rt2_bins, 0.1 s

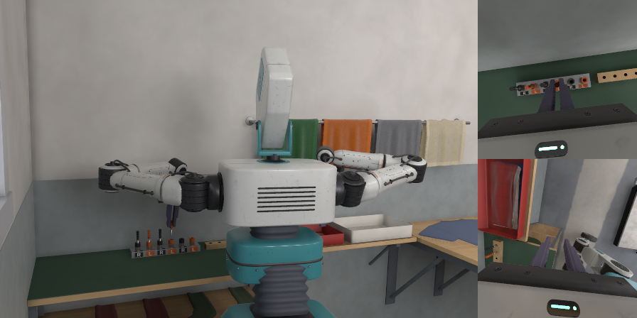R 327 -268 170, 14 -2 -99, -97 -22 -13, 34. L 550 272 122, 37 5 -93, 15 -99 0, 10. Base. Camera -1199 391 609, 97 -22 -13, -22 -98 2

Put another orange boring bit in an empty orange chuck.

0 128 128 128 128 128 128 187 128 128 128 128 128 128 254 128 128 128
